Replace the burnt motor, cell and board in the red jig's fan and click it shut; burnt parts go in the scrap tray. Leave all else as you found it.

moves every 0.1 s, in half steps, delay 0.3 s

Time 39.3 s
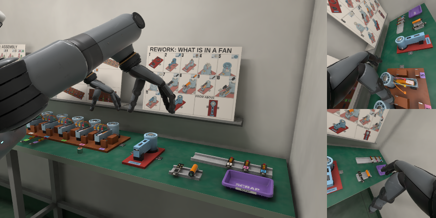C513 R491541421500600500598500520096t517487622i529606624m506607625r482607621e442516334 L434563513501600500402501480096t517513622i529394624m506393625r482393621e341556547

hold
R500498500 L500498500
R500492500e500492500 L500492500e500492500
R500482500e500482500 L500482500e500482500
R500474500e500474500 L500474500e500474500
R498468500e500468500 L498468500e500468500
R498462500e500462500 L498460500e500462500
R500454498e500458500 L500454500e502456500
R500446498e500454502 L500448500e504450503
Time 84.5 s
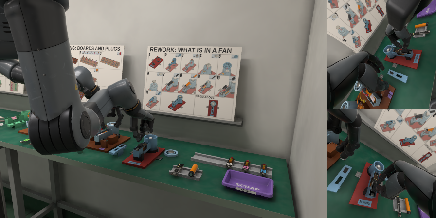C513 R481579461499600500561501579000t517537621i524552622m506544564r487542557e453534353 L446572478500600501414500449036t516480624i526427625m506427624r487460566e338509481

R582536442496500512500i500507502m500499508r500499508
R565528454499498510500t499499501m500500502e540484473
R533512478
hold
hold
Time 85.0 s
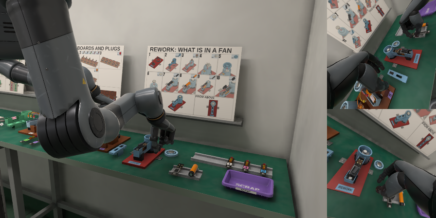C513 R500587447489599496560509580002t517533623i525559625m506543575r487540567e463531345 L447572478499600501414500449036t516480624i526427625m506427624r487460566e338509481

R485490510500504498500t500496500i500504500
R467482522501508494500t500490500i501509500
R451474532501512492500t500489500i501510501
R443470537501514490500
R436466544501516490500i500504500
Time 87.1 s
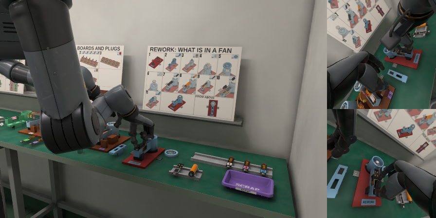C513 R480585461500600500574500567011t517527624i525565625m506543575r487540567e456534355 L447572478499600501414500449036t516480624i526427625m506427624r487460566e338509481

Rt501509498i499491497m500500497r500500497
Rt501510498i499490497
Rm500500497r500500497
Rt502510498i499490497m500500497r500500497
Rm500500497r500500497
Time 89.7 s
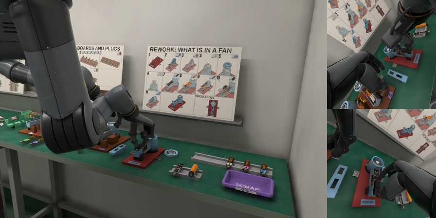C513 R480585461500600499573500568016t517524623i525569625m506543575r487540566e457534355 L447572478499600501414500449036t516480624i526427625m506427624r487460566e338509481

hold
hold
Rt500503500i500497500
Rt500505500i499495500
Rt500505500
Rt500504500i499495500
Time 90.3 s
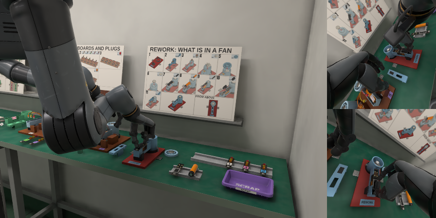C513 R480585461500600500572500569015t517525623i525568625m506543575r487540566e458534354 L447572478499600501414500449036t516480624i526427625m506427624r487460566e338509481

Rt501501499i500497499
Rt501505499i500493498m500500498r500500499
Rt501510497i499490496m500500497r500500497
Ri499491497m500500497
Rt501511497i499491497m500500497r500500497
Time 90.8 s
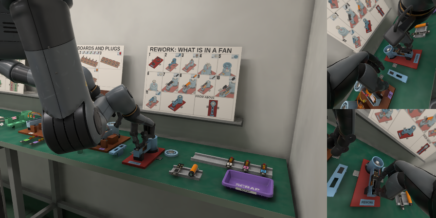C513 R480585461500600500572500569010t517527623i525564625m506544574r487540566e458534354 L447572478499600501414500449036t516480624i526427625m506427624r487460566e338509481

Rt502510498m500500497r500500497
Rm500500497
Rt503510498m500500497r500500497
hold
R500498498m500500497r500501497
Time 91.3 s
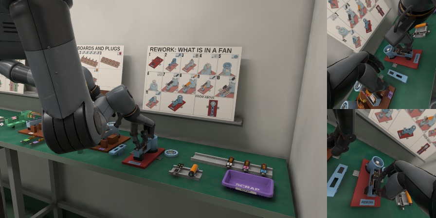C513 R480585461500600500572500569009t515529623i525563624m506544569r487541561e458534354 L447572478499600501414500449036t516480624i526427625m506427624r487460566e338509481

R500492498
R500482498500498500500
R504470497m500501498r500501498
R513468492500498502500
R533488476499498506500
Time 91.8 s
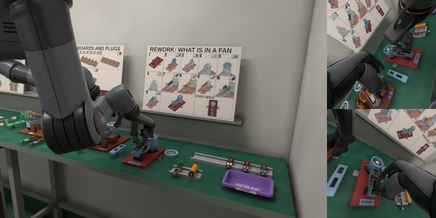C513 R480583461500600500572500570009t516529623i525563624m506544565r487541558e458534354 L447572478499600501414500449036t516480624i526427625m506427624r487460566e338509481

R558514461499494508500
R573530451498492512500
R580534448498492514500e546478460
R580534446498492514500e549474462
R578534448496492512500
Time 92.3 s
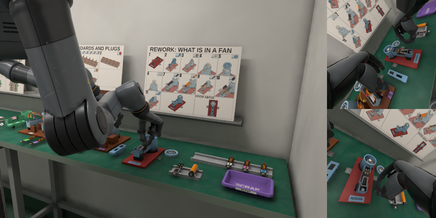C513 R492583453494600499569505573009t516529623i525563624m506545564r486542556e463532347 L447572478500600500414500449036t516480624i526427625m506427624r487460566e338509481

R569530453497494510500
R560524462499496508500
R544520470499496508500
R531514478497496506500
R516506488
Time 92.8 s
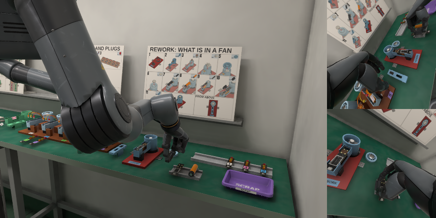C513 R511592440484599496563514577009t516529623i525563624m506545564r486542556e474525340 L447572478499600501414500449036t516480624i526427625m506427624r487460566e338509481

R504502497500500500500
hold
hold
R500504500
R498510500
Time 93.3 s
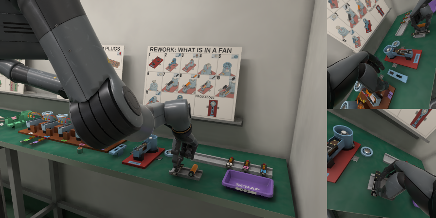C513 R515593438482598495561516578009t516529623i525563624m506545564r486542556e477524339 L447572478499600501414500449036t516480624i526427625m506427624r487460566e338509481

R498512500
R500510502
hold
R504502503
R504500501
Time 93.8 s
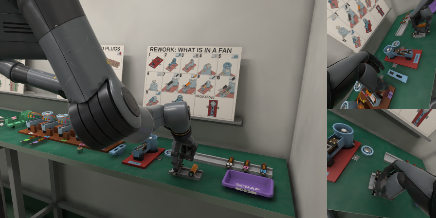C513 R515596438481598495561516578009t516529623i525563624m506545564r486542556e477524340 L447572478499600501414500449036t516480624i526427625m506427624r487460566e338509481

R504500501
R500500500501500492500
R496500499504500486500
R492502499506500483500
R492502497507500479500
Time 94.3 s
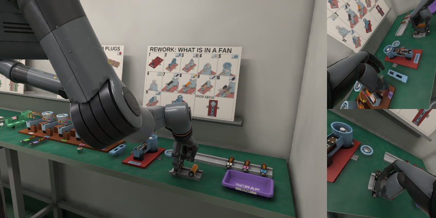C513 R516596438484599495561514578009t516529623i525563624m506545564r486542556e476524340 L447572478499600501414500449036t516480624i526427625m506427624r487460566e338509481

R494502497505500480500
R496502499504500486500
R498502500
R500502500500500498500
hold
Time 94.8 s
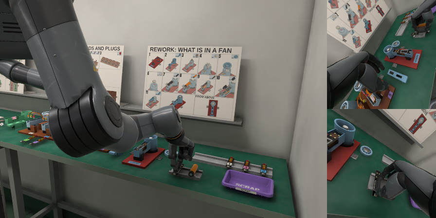C513 R514596438500600500562501578009t516529623i525563624m506545564r486542556e469527338 L447572478499600501414500449036t516480624i526427625m506427624r487460566e338509481

hold
Rt502508498i499493498
Rt501503499i500498499
Rt500499500i500501500
Rt500498500i500501500
Rt500498500i500501500
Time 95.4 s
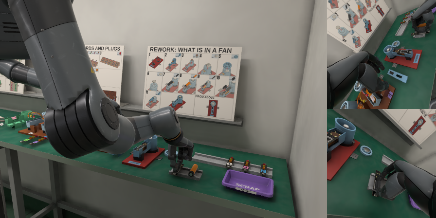C513 R514597438500600500562500578010t516528623i525564625m506545564r486542556e468527338 L447572478499600501414500449036t516480624i526427625m506427624r487460566e338509481

Rt500498500i500502500
Rt500496500i500504500m500500502r500499502
Ri500504500m500499506r500499505
Rt501497500i500503500m500500506r500499505
Ri500502500m500500506r500499506
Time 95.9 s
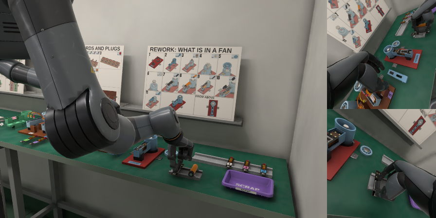C513 R514597438500600500562500578015t516525623i525567625m506545564r487542557e468527338 L447572478499600501414500449036t516480624i526427625m506427624r487460566e338509481

Rm500500505r500499505
R498494500m500500504r500499504
R498488500r500500503
R500484500
R500482500m500500501
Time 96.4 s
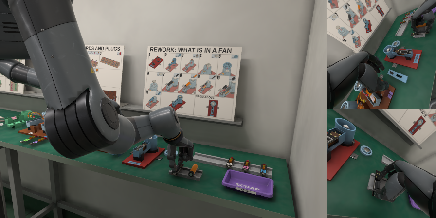C513 R514596438500600500562500578019t517522623i526570625m506544573r487540565e468527337 L447572478499600501414500449036t516480624i526427625m506427624r487460566e338509481

R500486498
hold
hold
hold
R488492517498494502500 L519502507498506502500
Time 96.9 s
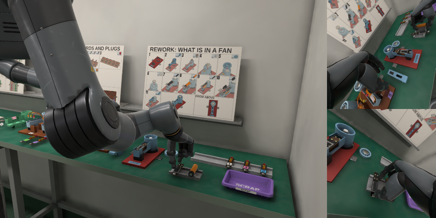C513 R514593437500600500563500578019t517522623i526570625m506544575r487540567e469526336 L447572478499600501414500449036t516480624i526427625m506427624r487460566e338509481

R473482535496486501500e524496517 L539506513497512506500
R461472551494478503500 L558508522497518510500
R452466560493474505500 L567510525494522511500
R442458571491470505500 L569510523494522511500
R438456572491468505500 L562508520497520510500
R443460567491472505500 L548504517497516508500
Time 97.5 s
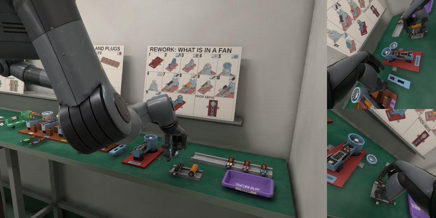C513 R505586449498600495548505587019t517522623i526570625m506544575r487540567e475526342 L459574483492600498408492462036t516480624i526427625m506427624r487460566e350514491

R452466556491476505500 L535504513497512506500
R464474544494480503500 L519502507
R472480530496486501500 L506500501500502500500
R486490514 L500498498
R496496503
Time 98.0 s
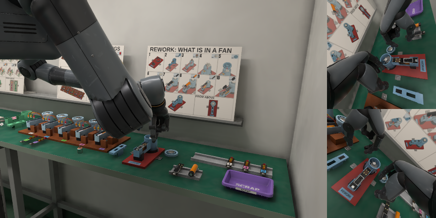C513 R492578464497599487528513595019t517522623i526570625m506544575r487540567e482524357 L469576486486599497405485473036t516480624i526427625m506427624r487460566e364517499

hold
R500500500
Lt501500500i500499500
Lt515494500i501489501m500496502r500500501
Lt541474493i503468497m500479504r500501515
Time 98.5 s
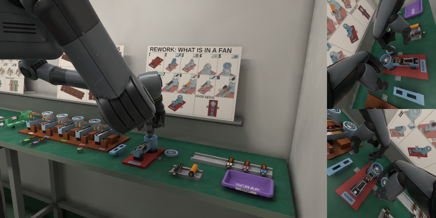C513 R490576465497599487525514596019t517522623i526570625m506544575r487540567e482524359 L469576486486599497405486473036t516480624i526427625m506427624r487460566e364517499

Lt551453477i505447484m500445495r499474547
R500500500500498500500 Lt535439461i505449477m500432479r494424546
Lt499440457i504465477m500448475r492404516
Lt486462472i502484486r493423482
Lt492487491i500497496m500496496r497473486
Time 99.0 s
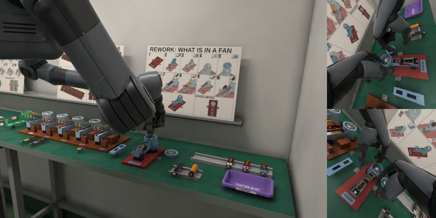C513 R490576466497599487525514596019t517522623i526570625m506544575r487540567e482524359 L469576486486599497405486473045t573436602i531374612m506373621r486433616e364517499

Lt497499501i499504504m500508507r499495495
Lt493506510i498514512m500550522r503527515
Lt486512515i498518515m500595501r507576509
Lt478517515i498522514m500595454r508595470
Lt479515509i498514508m500555443r505567445
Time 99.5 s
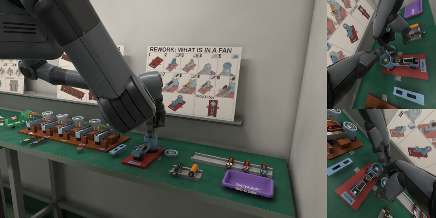C513 R490576466497599487525514596019t517522623i526571625m506544575r487540567e482524359 L469576486486599497405486473012t560405583i532369608m506383624r481379614e364517499

Li499509505r501523450
Lt495505502i499505503
Lt497503500m500500494r500499492
Ri500501500 Lm500499495
Rt515507501i501511501m500500505r500500501
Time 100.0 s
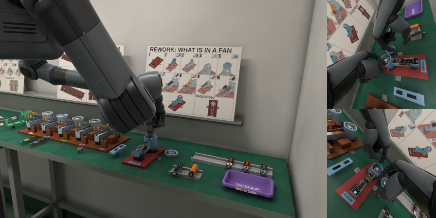C513 R490576466497599487525514596019t517522623i526571625m506544575r487540567e482524359 L469576486486599497405486473000t537421595i530388620m506460570r487463562e364517499

Rt539524494i503533497m500511531r500499515
Rt550544478i506555484m500554549r499526547
Rt536558462i506553477m500596527r494577545
Rt502559457i504536477m500594492r492597515
Rt486539472r493572486
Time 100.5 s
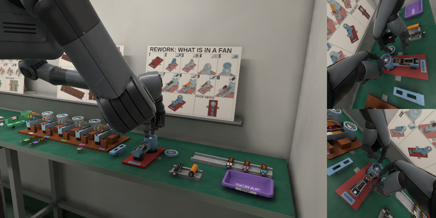C513 R490576466497599487525514596021t556544617i529605622m506558610r487541589e482524359 L469576486486599497405486473000t535423594i530390621m506460565r487462559e364517499

Rt489516489i500503497m500512491r497529483
Rt493503500i499496504m500492507r499509492
Rt494494508i498487512m500448522r502480512 Li500499499
Rt488487514i498482514m500405497r507425512
Rt481481515i498479514m500409456r508401474 Li500500499
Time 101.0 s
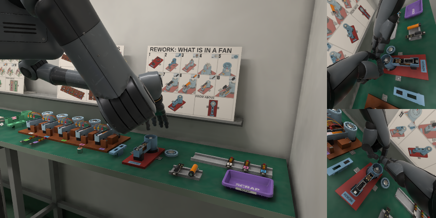C513 R490576466497599487524514596026t563600576i533638601m506645608r479639602e482524359 L469576486486599497405486473000t535423594i530390621m506460565r487462559e364517499

Rt480484510m500448443r505429446 Li500501500
Rt486492504i499491505m500487464r501475448
Rt494494503i499494502
Rt497497501m500500494
R500502500m500501495r500500498 L500502500
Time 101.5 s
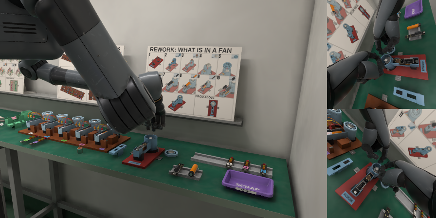C513 R490576466497599487525514596000t538580593i530614619m506540571r487537568e482524359 L469576486486599497405486473000t535423594i530390620m506460565r487462559e364517499

R500510500t499499501r500500499 L500510500
R500520500t500499500 L500520500
R500526500t500500499 L500526500
R498526500t500500499 L498528500
R500524500 L498526498
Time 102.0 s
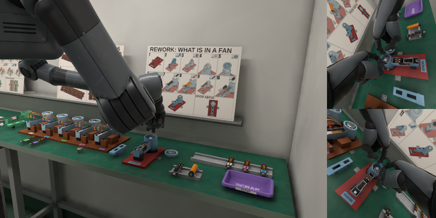C513 R491578466497599487525514596000t535577595i529610620m506540565r487538560e482524359 L469578486486599497405486473000t535423594i530390620m506460565r487462559e364517499

R500520500 L500520498
R500518498 L500516500
R500514500 L502512500
R498508502 L502508498
R497502504 L504502497
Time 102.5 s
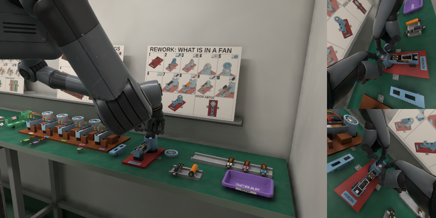C513 R490585466497599487524514596000t535577594i530610620m506540565r487538560e480525360 L469584486486599497405486473000t535423594i530390620m506460565r487462559e364519497

hold
R498498502i500499501 Li500500501
R498494500 L500494498
R498488500i500501500 L500488500i500499500
R500480500i500503499 L500482500
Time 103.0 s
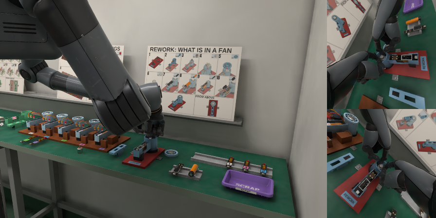C513 R490586466497599486525514596000t535577594i529608621m506540565r487538560e480525360 L470585485486599497405486473000t535423594i529391621m506460565r487462559e365519496

R500474500 L500474500i500498499
R500468500i500503499 L500468500
R500468500e512492498 L500468498
R500480502e510494499 L500480498i500498499
Ri500502499e504498501
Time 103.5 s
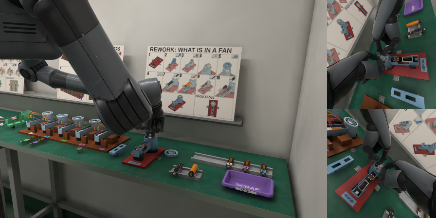C513 R490580466497599487525514596000t535577594i529609621m506540565r487538560e481525360 L469579486486599497405486473000t535423594i529391621m506460565r487462559e365518498

Ri500503499 Li500498499
hold
R500496500 L502498498
R507482495 L509482493i500497499e511498510
R520472487 L522472485
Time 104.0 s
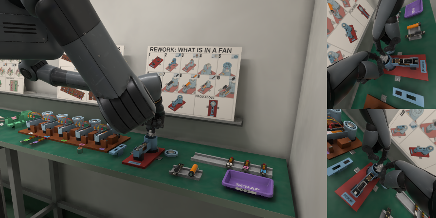C513 R490577466497599487525514596000t535577594i529610621m506540565r487538560e482524360 L469577486486599497405486472000t535423594i529391621m506460565r487462559e364518498

R542490471 L544490470
R562516458 L565516454
R578534448 L580532446
R582540444i500503498 L584538443
R580540444 L582538442
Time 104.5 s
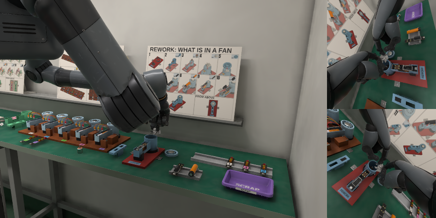C513 R498576460498599486525514596000t535577594i529610621m506540565r487538560e485522355 L478575480486599497405486472000t535423594i530390621m506460565r487462559e374522497

R573540449 L574540447
R551548466 L551546463
R528556484 L529554480
R509548495i500502499 L511548491
R500534500 L502534498
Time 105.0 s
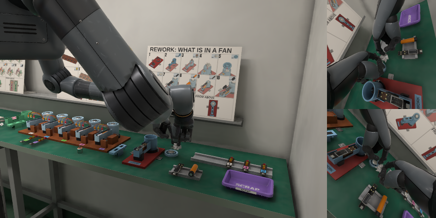C513 R518587447497599486525514596000t535577594i529610620m506540565r487538560e488518347 L498587467485599497405485473000t535423594i530390621m506460565r487462559e395529488

R496524501i500503499 L498524500
R496518501 L498516500
R500510498 L498508502
R503502496i500502500 L496500503e497494510
R503496496 L495496505i500498499
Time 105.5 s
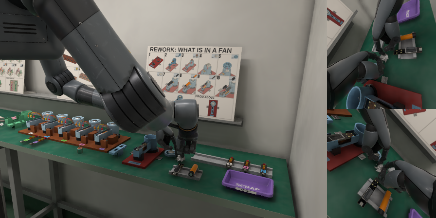C513 R520596446497599486525514596000t535577594i530610620m506540565r487538560e487520349 L499596466486599497405486473000t535423594i530390621m506460565r487462559e396530485

R502492498 L497492504i500501500
R500486500i500498501 L498488502
R500484500 L500484500
R500490498 L500488500
hold
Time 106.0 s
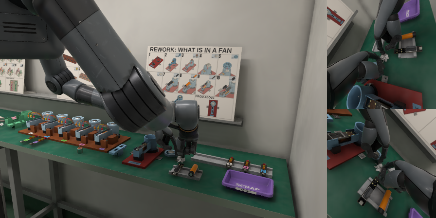C513 R520595446497599487524514596000t535577594i530611620m506540565r487538560e487519348 L498594467486599497405486473000t535423594i530389620m506460565r487462559e396529487

hold
hold
R493482505 L493482505
R484466512 L485466510
R467462522 L469464520
R449466534 L452468530
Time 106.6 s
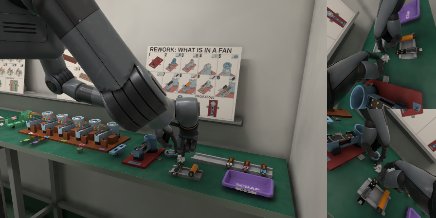C513 R520592446497599487524514596000t535577594i530610621m506540565r487538560e487519348 L498591467486599497405486473000t535423594i530389620m506460565r487462559e395529487

R438468544 L440468540
R431466547 L436468544
R429466547e492510527 L436468544
R433468546 L436468540
R440470540 L443470537
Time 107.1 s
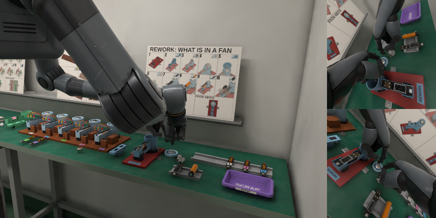C513 R506583455497599487524514596000t535577594i530610621m506540565r487538560e485521351 L485582475487599497405486473000t535423594i530389620m506460565r487462559e381525494

R447476535 L453476532
R462494525 L467494524
R478508515 L478510513e481486509
R491510507 L491512507
hold
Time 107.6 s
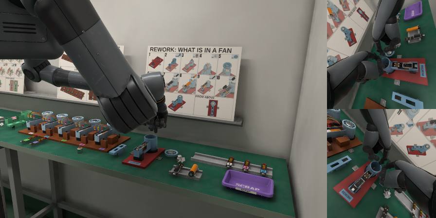C513 R491576465497599487525514596000t535577594i530610621m506540565r487538560e482524359 L471576485487599497405486473000t535423594i530389620m506460565r487462559e366518499

L500500500
hold
R498502500 L500502500
R500514498 L500512498
R500526498 L500524498
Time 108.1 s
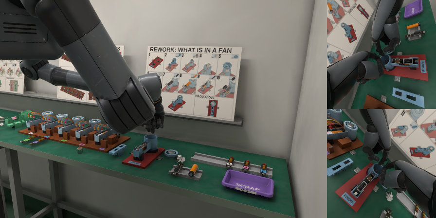C513 R490578466497599487525514596000t535577594i530610621m506540565r487538560e482524360 L470577485486599497405486473000t535423594i530389620m506460565r487462559e365517500

R500530498 L500530500
R500530500 L500532500
R500530500 L500530498
R500528500 L500526498
R500522498 L500522500
